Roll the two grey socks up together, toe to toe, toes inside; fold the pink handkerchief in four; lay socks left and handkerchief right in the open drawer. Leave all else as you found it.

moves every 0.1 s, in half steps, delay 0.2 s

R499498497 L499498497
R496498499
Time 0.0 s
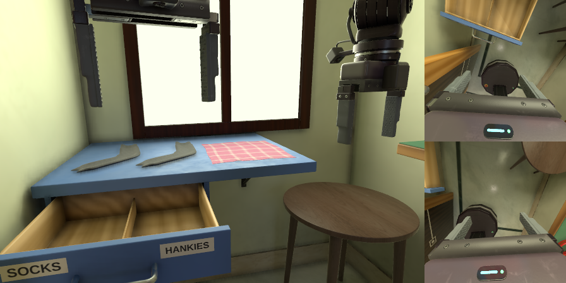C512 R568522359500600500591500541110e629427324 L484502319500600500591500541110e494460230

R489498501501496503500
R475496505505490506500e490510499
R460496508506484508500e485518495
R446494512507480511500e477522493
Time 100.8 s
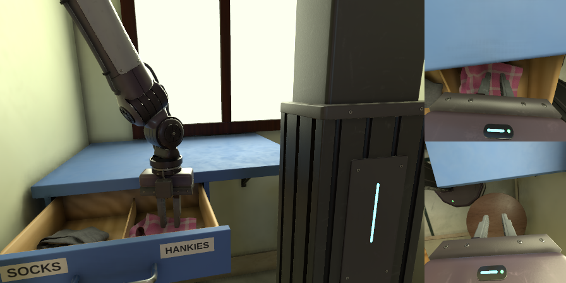C512 R588524466479598497485499599029e653421426 L474574379500600500600500497020e445441343

L537460474500494500508
L533470478
L521480485500498500500
L508490490
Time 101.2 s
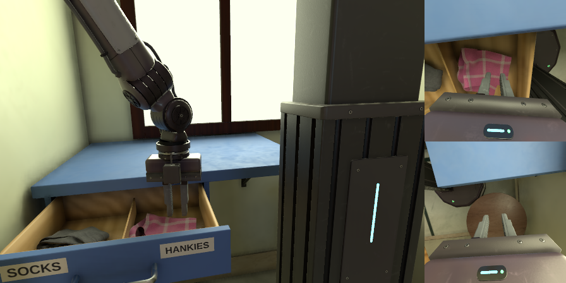C512 R588524466479598497485499599029e653421426 L480564374500600500600500500026e441436339

hold
hold
hold
hold
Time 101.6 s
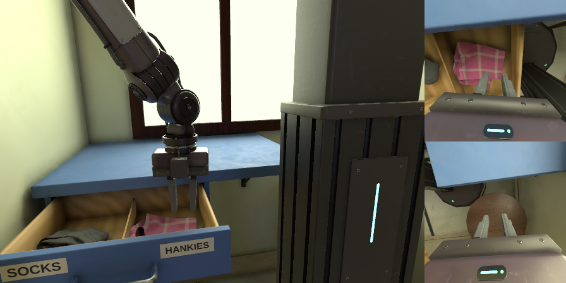C512 R588524466479598497485499599029e653421426 L483561372500600500600500501028e441434338

hold
L506508490500498502497
L511520481500496502500
L518532469500494504500
L522542465502494504500
L517546471502496502500
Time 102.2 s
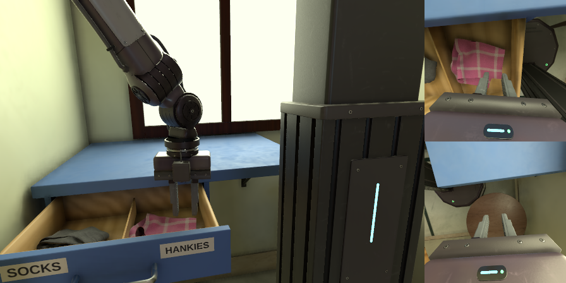C512 R588524466479598497485499599029e653421426 L484563370499600500600501503028e442436337

L509542484500498502500
L502536494
L500528498
L500514498
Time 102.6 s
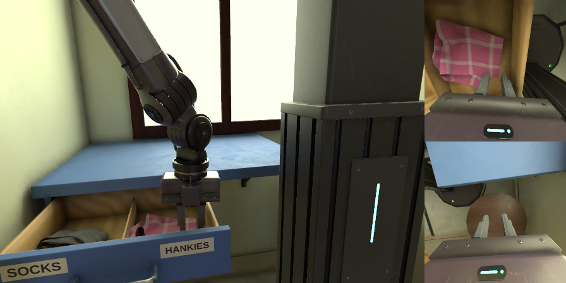C512 R588524466479598497485499599029e653421426 L487573365497600500600503506025e450441337

L500508498500500500493
L500508498500500498500
hold
hold
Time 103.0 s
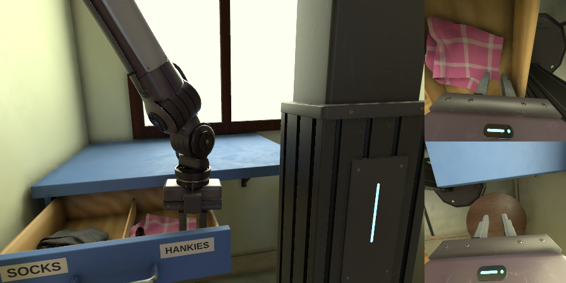C512 R588524466479598497485499599029e653421426 L488576365496600500600504506026e453443338

hold
hold
L500508498500500498492
L496508498
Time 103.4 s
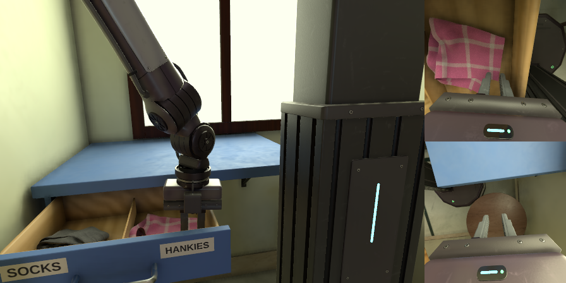C512 R588524466479598497485499599029e653421426 L488576365496600500600504506019e453443338

L496508496500500496496
L494508496
L494508496498500496495
L492508496
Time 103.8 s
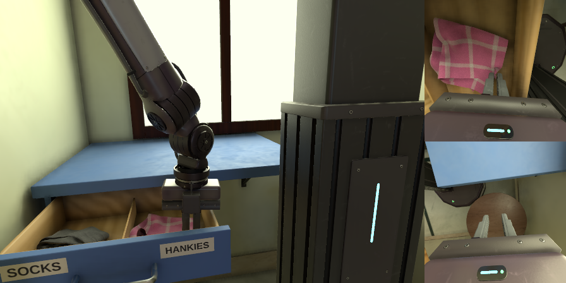C512 R588524466479598497485499599029e653421426 L487576365495600500600505507006e452443338

L492508496
hold
L492510498500500500500
hold
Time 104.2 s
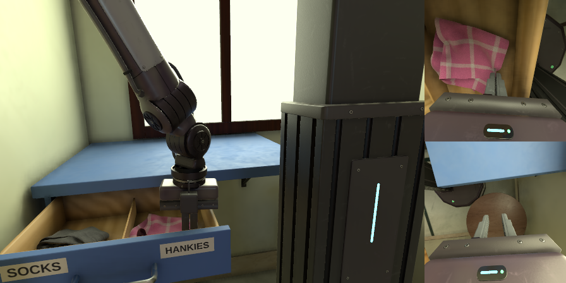C512 R588524466479598497485499599029e653421426 L486576365497600500600503507002e451443338

hold
L492498498500500498500
L490486498498502496500
L488476495498508496500
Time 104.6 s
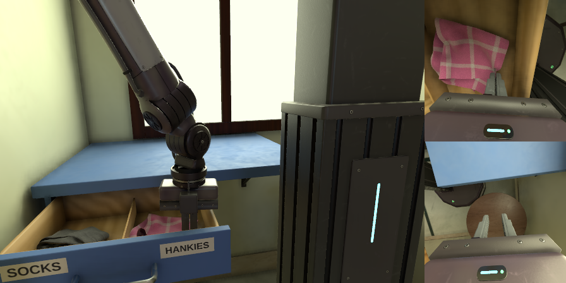C512 R588524466479598497485499599029e653421426 L486576365497600500600503506002e451443338

L483474489500514500500
L475484485500518504500
L471494481498520506500
L473506483498520508500
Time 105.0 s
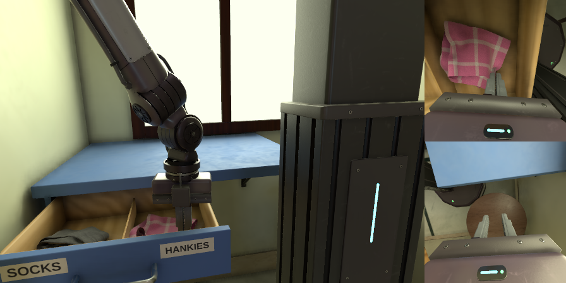C512 R588524466479598497485499599029e653421426 L483572364498600500600502501002e447439337

L479514485498516508500
L487516487500510506500
L490514492500506504500
hold
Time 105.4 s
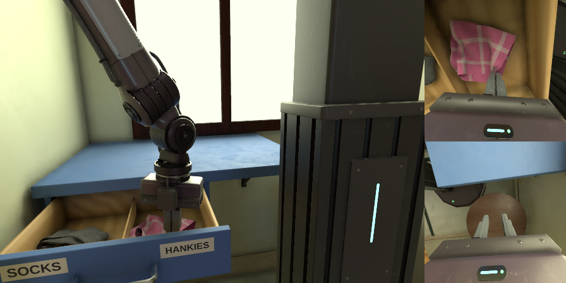C512 R588524466479598497485499599029e653421426 L478572360493600498599507487002e445438338

L500502498
hold
hold
L498504498500500494500
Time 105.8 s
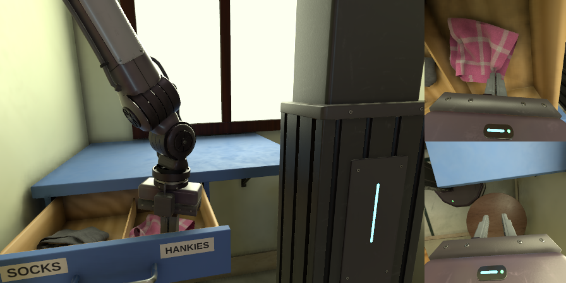C512 R588524466479598497485499599029e653421426 L476574359491600498598508484002e446439339

L498506496502500490500
L498506494502500490500
L498506494502500490500
L498504496500500492500
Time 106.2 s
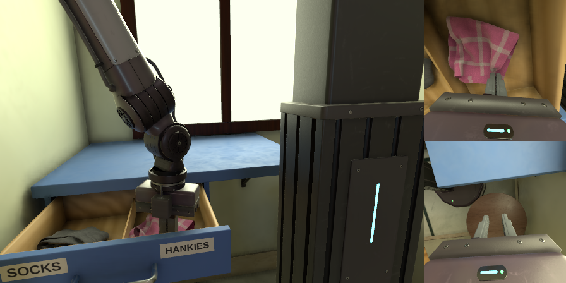C512 R588524466479598497485499599029e653421426 L476575359496600499599504484002e445439339

L498504496
L502504498500498500500
L508504500500494500500
L514504503500490500500
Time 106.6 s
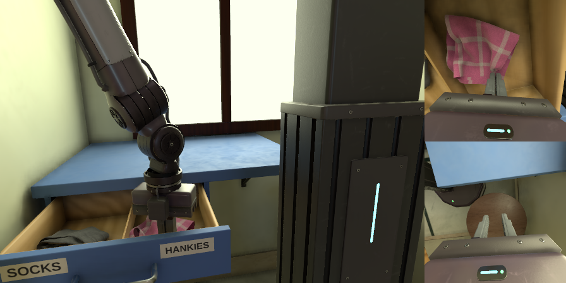C512 R588524466479598497485499599029e653421426 L476575359500600500599500485002e444438339

L522504505500486500500
L524504505500486500500
L524504505500486498500
L522504505500486498500e512508503
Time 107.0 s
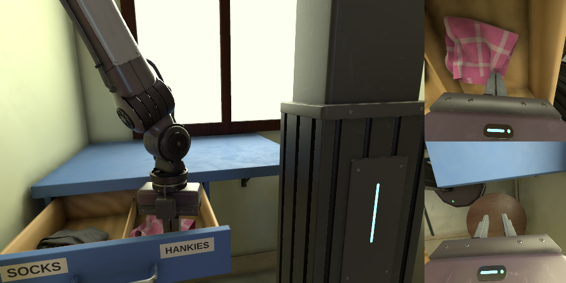C512 R588524466479598497485499599029e653421426 L479575360499600500600501493002e446439338

L522504505500486500500
L518504505500488500500
L514504505500490498521
L510502502
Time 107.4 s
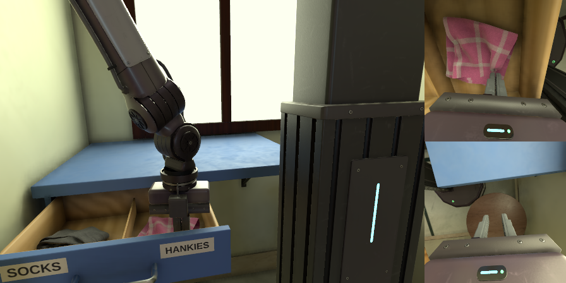C512 R588524466479598497485499599029e653421426 L483575361499600500600501503002e449440338

L510500502
L508500500
L506498500
L504496500
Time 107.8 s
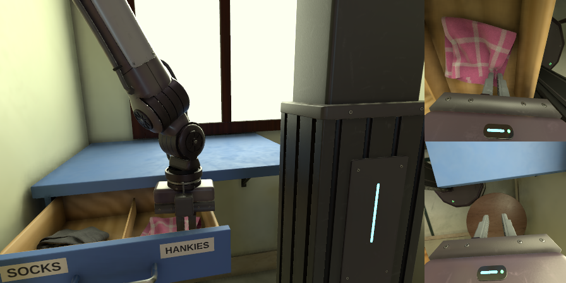C512 R588524466479598497485499599029e653421426 L486575361500600500600500506016e450441337

L504494500
L508488502
L512480505
L504466508500496500500
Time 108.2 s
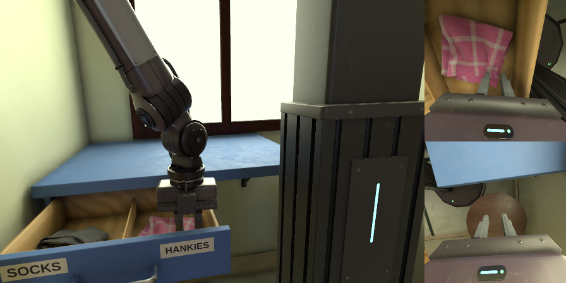C512 R588524466479598497485499599029e653421426 L487574362500600500600500506023e450441337

L489454513500494500500
L467456524500492500500
L448464535500490500500
L440468541500490500500
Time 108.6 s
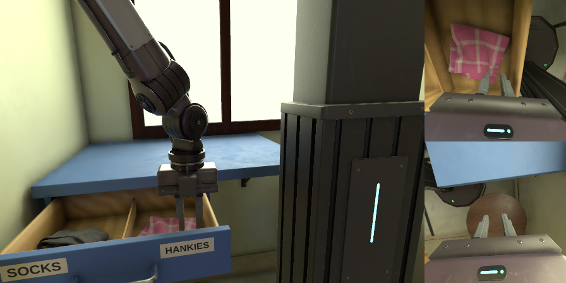C512 R588524466479598497485499599029e653421426 L486566364500600500600500509023e446437335

L444470539500490500500
L456476532502492500500
L471484521502496500500
L486494507500498500500
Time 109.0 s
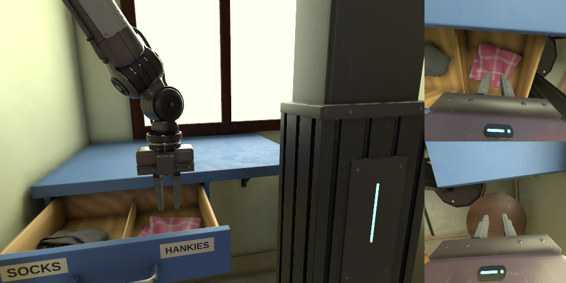C512 R587524466479598497485499599029e653421426 L474559373500600500599500517023e439431336

L496498500
hold
hold
L500490504498500500508
L497474512496500500529e484490509
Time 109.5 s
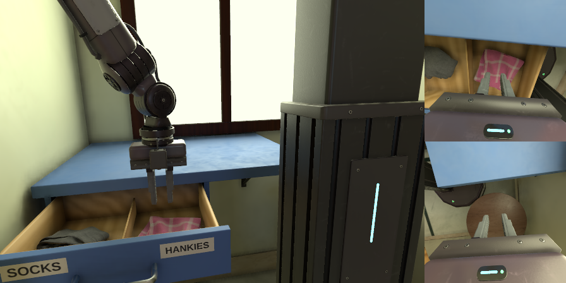C512 R588524466479598497485499599029e653421426 L471558375500600500598500518023e436429336

L495454522494500500500
L494438532492500498540
L494432536490500498540
L494434534490500498540
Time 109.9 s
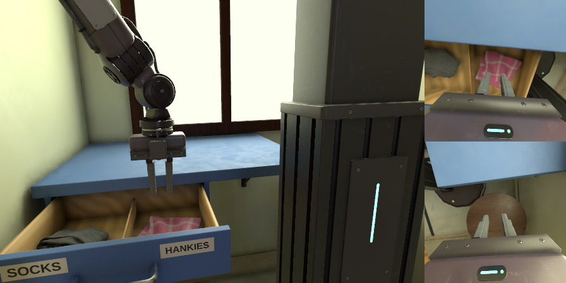C512 R588524466479598497485499599029e653421426 L470552378500600497598500518025e433427338

L495448526492500500500
L495466514
L498484506498500500500
hold
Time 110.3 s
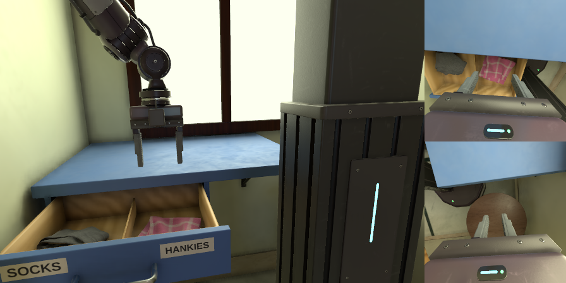C512 R588524466479598497485499599029e653421426 L469538385501600491598500518080e430424340

hold
hold
hold
hold
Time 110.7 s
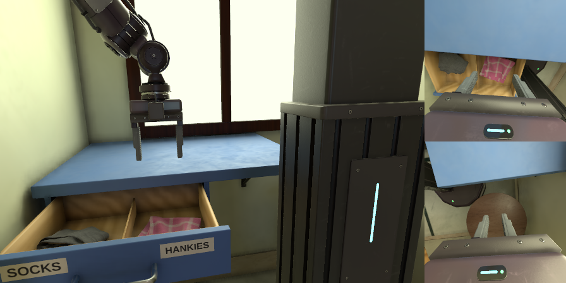C512 R588524466479598497485499599029e653421426 L469536386501599490598500518080e429423340

hold
hold
hold
hold
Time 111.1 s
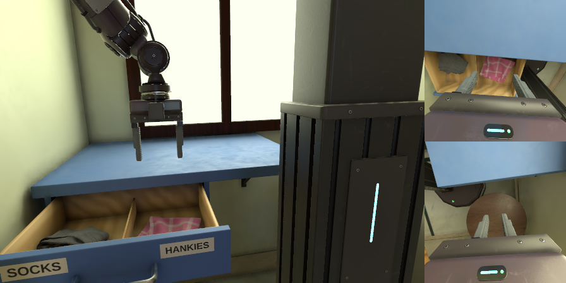C512 R588524466479598497485499599029e653421426 L469536386502599490598500518080e429424340

hold
hold
hold
hold
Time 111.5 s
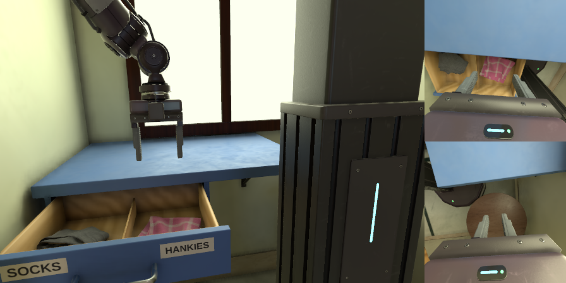C512 R588524466479598497485499599029e653421426 L469536386502599490598500518080e429424340

done
